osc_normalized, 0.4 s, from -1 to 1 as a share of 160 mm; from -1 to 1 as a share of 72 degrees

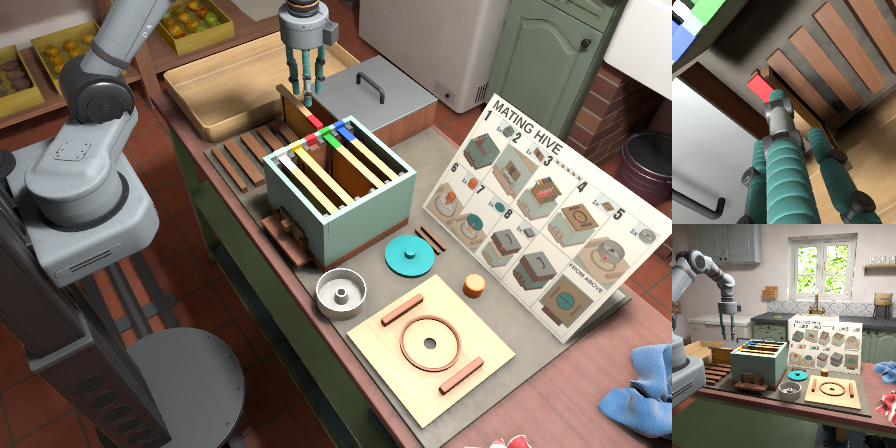R 581 99 204, 0 0 -100, -100 0 0, 43. Camera 85 -747 942, 35 52 -78, 83 -56 0

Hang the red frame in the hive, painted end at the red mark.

[0.007, 0.302, -0.239, 0.003, -0.001, 0.000, 0.32]
